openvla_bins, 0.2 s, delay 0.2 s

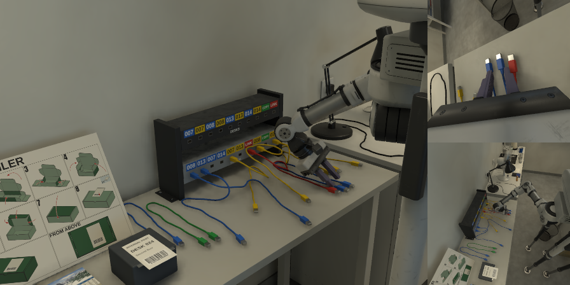R 377 117 1443, 69 71 14, -61 68 -42, 24. Camera 1457, -3 -93 -38

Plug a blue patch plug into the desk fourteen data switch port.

130 129 126 128 128 128 55
